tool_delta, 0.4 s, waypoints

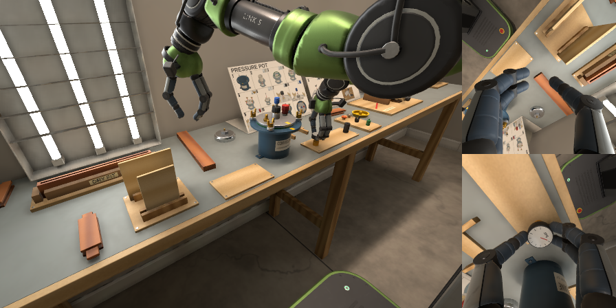R 314 370 773, 1 100 -4, 14 -4 -99, 31, tips 0 -24 144, 12 24 147, -12 24 146. L -110 186 536, 0 100 0, -97 0 25, 30, tips 0 24 146, 12 -23 147, -12 -23 147. Base. Camera 428, -2 50 87, 100 4 0

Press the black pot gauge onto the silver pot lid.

R500505403500500500485t500518494i500484495m500485495 L500500500500500500499t500500500i500500500m500500500 B500500500
